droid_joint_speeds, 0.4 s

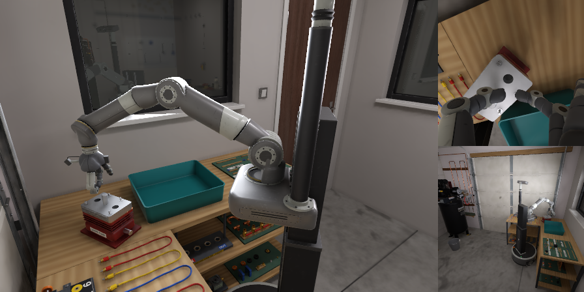R joints -5 54 1 63 -22 73 51, 762 71 194, 1 0 -100, 42 -91 0, 17, tips 0 -22 158, 30 124 157, 0 19 160, -30 124 158. Torso joints 834. Base. Camera 9 858 753, 24 -90 -35, -97 -25 0

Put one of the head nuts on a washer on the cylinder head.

[0.27, -0.39, -0.05, 0.69, 0.19, -0.36, 0.08, 0.89, 0.000, 0.000, 0.000, 0.000, 0.000, 0.000, 0.000, 0.000, 0.000, 0.000, 0.000, 0.000, 0.000, 0.000, 0.000, 0.000]
